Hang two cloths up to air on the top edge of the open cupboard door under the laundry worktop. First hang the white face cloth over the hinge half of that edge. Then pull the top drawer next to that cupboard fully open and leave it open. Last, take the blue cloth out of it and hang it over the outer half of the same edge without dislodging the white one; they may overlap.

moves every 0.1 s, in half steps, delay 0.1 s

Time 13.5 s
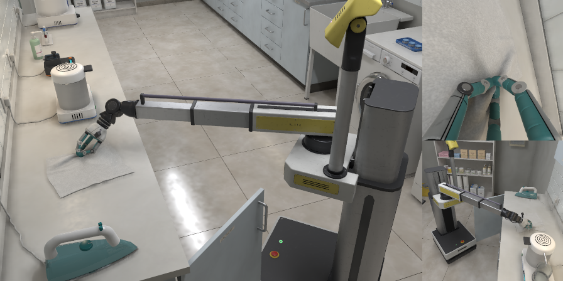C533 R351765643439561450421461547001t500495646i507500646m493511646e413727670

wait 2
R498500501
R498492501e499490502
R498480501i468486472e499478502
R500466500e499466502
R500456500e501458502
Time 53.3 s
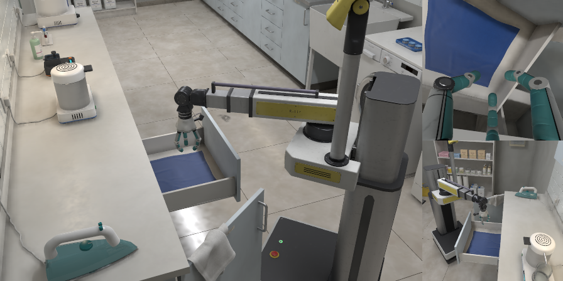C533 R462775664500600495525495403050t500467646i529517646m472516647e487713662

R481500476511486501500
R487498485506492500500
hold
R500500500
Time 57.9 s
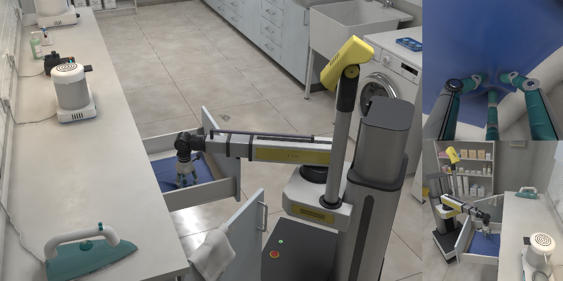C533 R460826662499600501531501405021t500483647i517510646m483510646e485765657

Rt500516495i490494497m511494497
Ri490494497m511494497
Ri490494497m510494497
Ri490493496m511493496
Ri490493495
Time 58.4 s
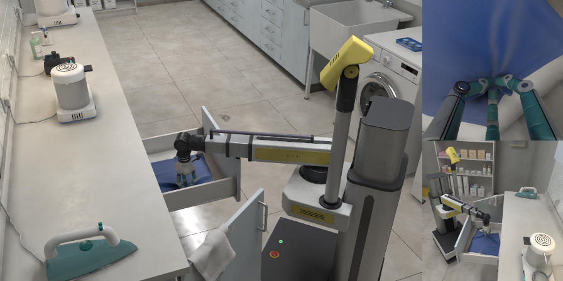C533 R460826661500600500531500405007t500491646i511507646m489506646e485765657

hold
R500500500
R500492500e500490500
R500480500e500478500
R500464500i490494495e498464501
R500452500e498456501
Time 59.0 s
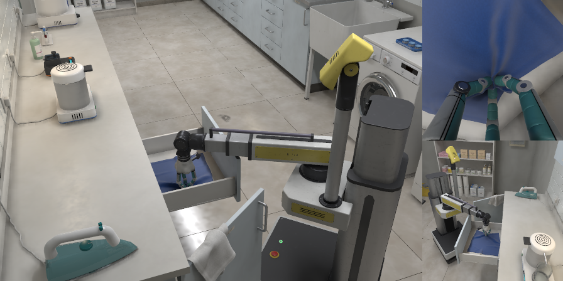C533 R460823661500600500531500405007t500491647i511506646m489506647e485761657

R500444500e498450501
R500436500e500450500
R500440500e500452500
R500438500e500452500
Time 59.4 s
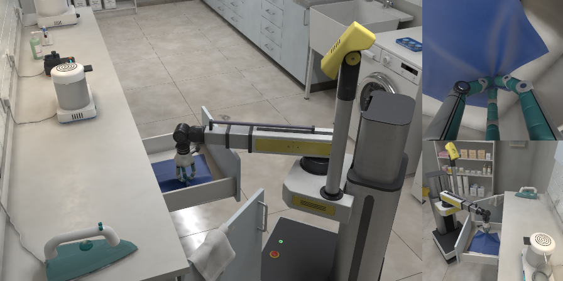C533 R460813661500600500531500405007t500490647i511506646m489506647e485751657

R500440500e500452500
R500438500e500452500
R500438500e500452500
R500440500e500452500
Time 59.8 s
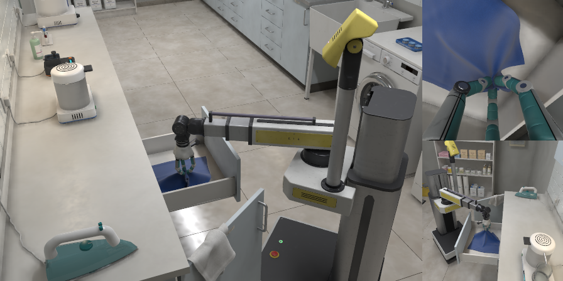C533 R460803661500600500531500405007t500490647i511506646m489506647e485741657

R500438500e500452500
R500440500e500452500
R500440500e501452502
R500438500e501452502
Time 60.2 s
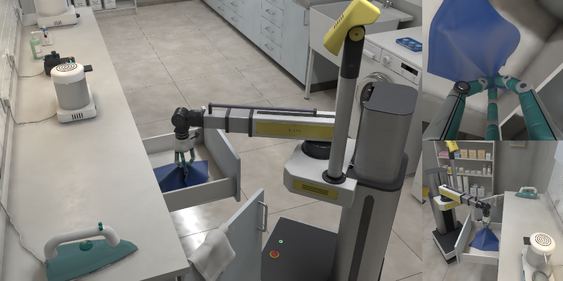C533 R460793661500600500531500405007t500490647i511506646m489506647e485731657

R500438500e501452502
R500438500e500452500
R500440500e500452500
R500446500e500452500
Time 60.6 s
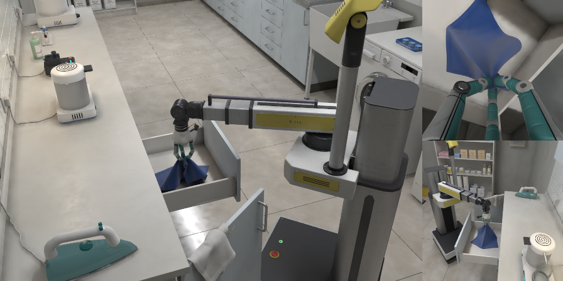C533 R460783661500600500531500405007t500490647i511506646m489506647e485721657

R500458500e500458500
R500474500e501474502
hold
hold
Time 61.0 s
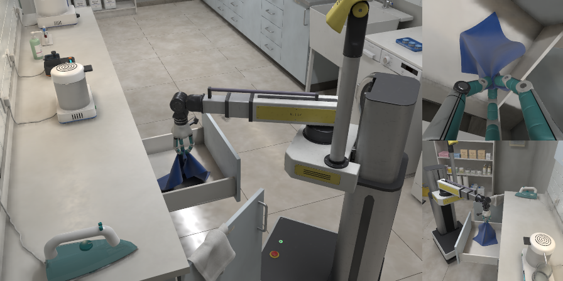C533 R460777661500600500531500405007t500490647i511506646m489506647e485715657

hold
hold
hold
hold
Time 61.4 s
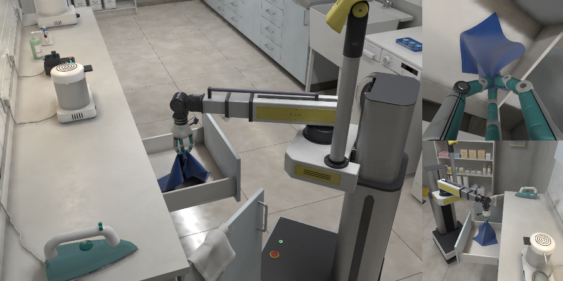C533 R460777661500600500531500405007t500490647i511506646m489506647e485716657

hold
hold
hold
hold
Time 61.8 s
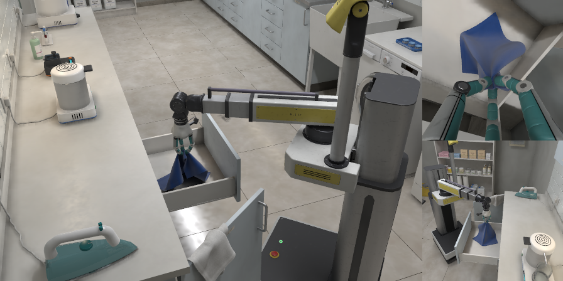C533 R460777661500600500531500405007t500490647i511506646m489506647e485716657

hold
hold
hold
hold
hold
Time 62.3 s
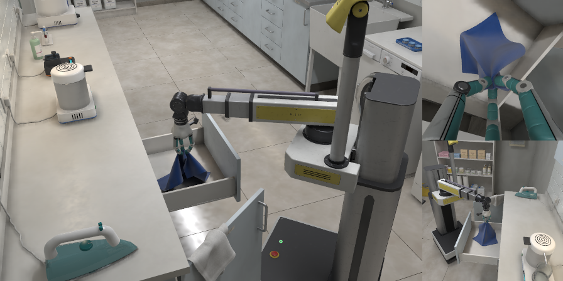C533 R460777661500600500531500405007t500490647i511506646m489506647e485716657

hold
hold
hold
hold
hold
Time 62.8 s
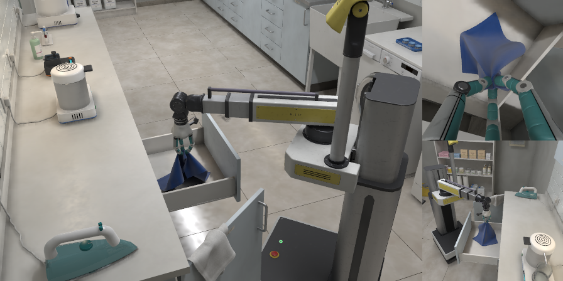C533 R460777661500600500531500405007t500490647i511506646m489506647e485716657

hold
hold
hold
hold
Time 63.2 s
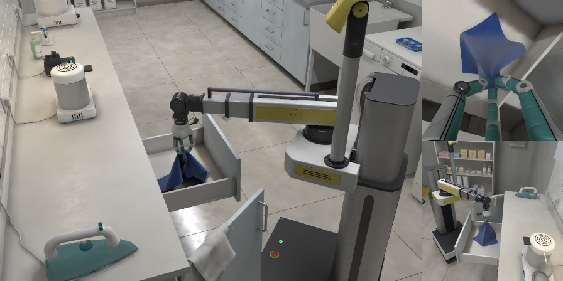C533 R460777661500600500531500405007t500490647i511506646m489506647e485716657

R504500491489500497500
R505498480478500494500
R508494471469500492500
R511490464464502491500
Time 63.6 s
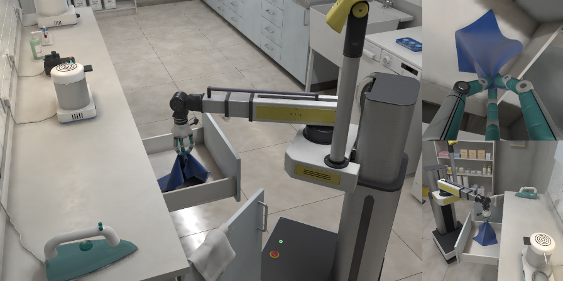C533 R460777658503600490531490405007t500491647i511506646m489506647e484716660

R513484459462502492500
R514478454460504492500
R518470447460504492500
R522464444459504493500
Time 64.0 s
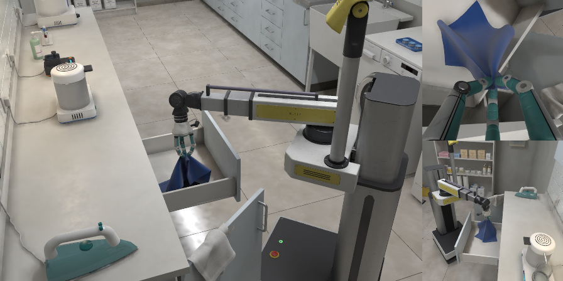C533 R463773649507593465528464411007t500491646i511507646m489507647e484716665

R526460437459502495500
R529456432459502495500
R533454426461502494500
R534454422463500496500
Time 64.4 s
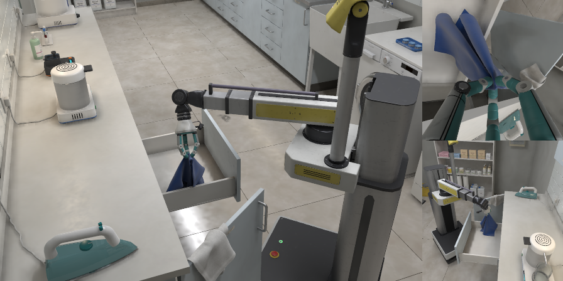C533 R469765635510580441524440423007t500491646i511507647m489507647e488716665

R535456418469498494500
R537460415473496493500
R537464415476494490500
R538468413480494489500
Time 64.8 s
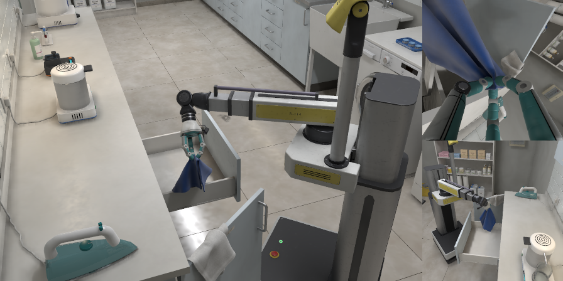C533 R476756618514566426523425437007t500492646i511507647m489507647e493716657

R538470413484496486500
R542472413487496483500
R547474414489494482500
R552476417491494484500
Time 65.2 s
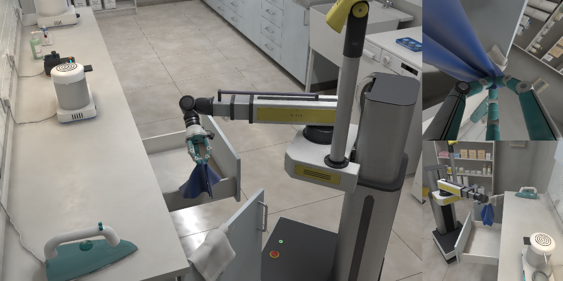C533 R485750601523557421516418446007t500492646i511507647m489508647e496716645

R562480423492494486500
R570482431494494485500
R575482435496492485500
R577484439496490487500
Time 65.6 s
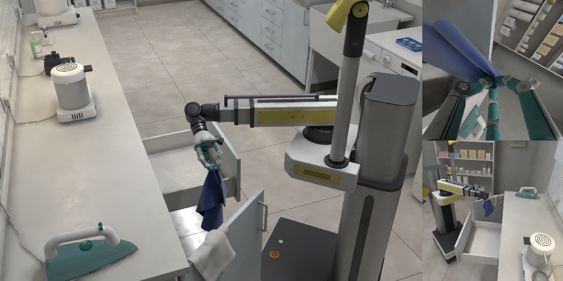C533 R498747585533550420510414450007t500492646i511507647m489508647e505716634

R579486441497488488500
R581490442497486490500
R581494442498482494500
R581496440499478496500
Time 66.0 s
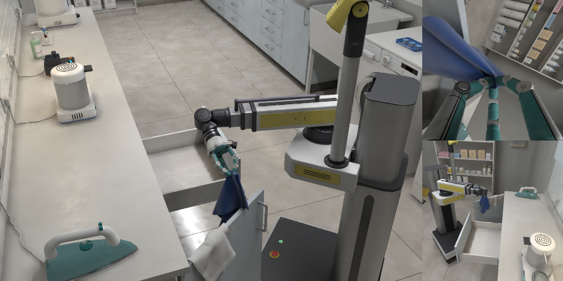C533 R514744573543547423508413452007t500492646i511507647m490508647e514716623

R580500438500472500500
R577506439502470501500
R568520446507468509500
R558532455510468514500
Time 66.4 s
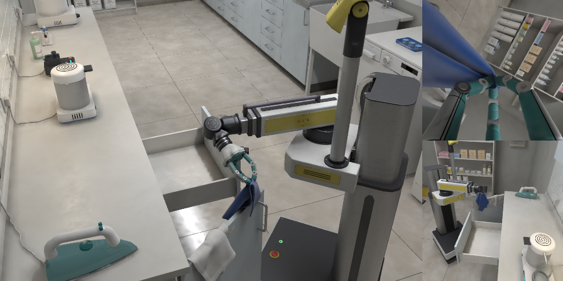C533 R530745561557548433517414453007t500492646i510507647m489507647e521716608

R548542464514470521500
R536548471517474524500
R526550480520476526500
R517550485520478526500
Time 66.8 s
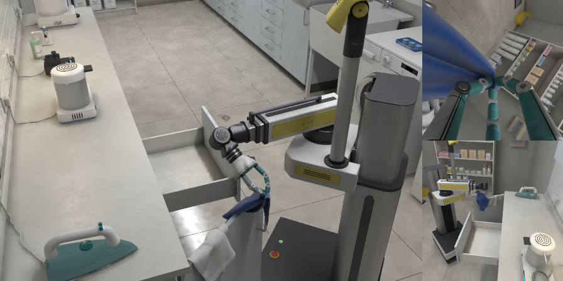C533 R540754555560562450539423450006t500491646i510507647m489507647e526715595

R512548490520480526500
R508546492518482526500
R507540494515484525500
R505532496515486523500
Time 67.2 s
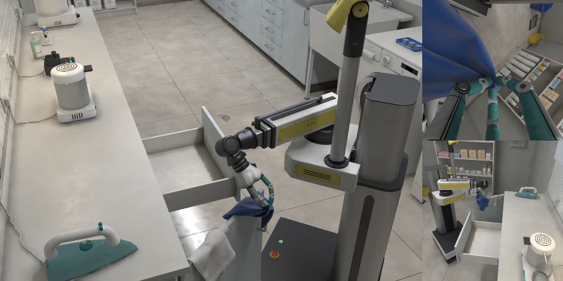C533 R542764553554578468558438448006t500491646i510507647m489506647e531716586

R504524499512488520500
R502518499509492516500
R500512500505496509500
hold
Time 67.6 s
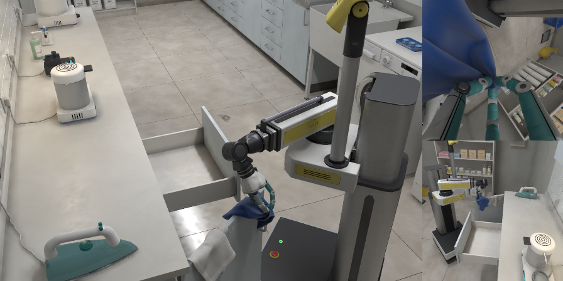C533 R542769553545586477569450448006t500491647i510507646m489506647e535715582

hold
hold
hold
hold
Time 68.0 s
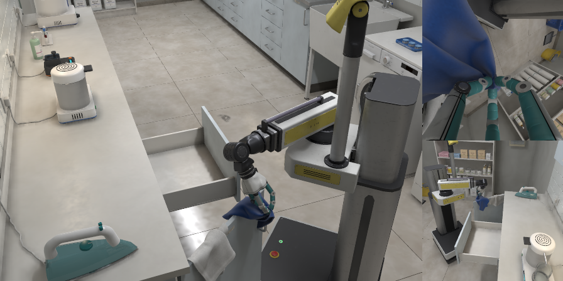C533 R542769553544587478570451448006t500491647i510507646m489506647e535716582

hold
hold
hold
hold
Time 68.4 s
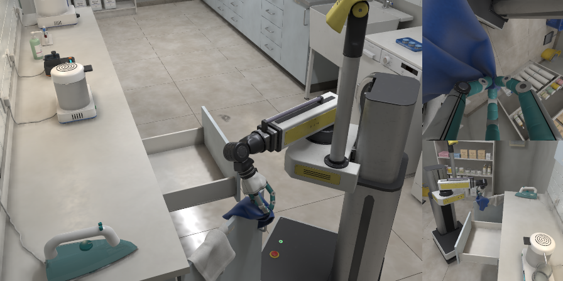C533 R542769553545587478570451448006t500491647i510507646m489506647e535716582

hold
hold
hold
hold
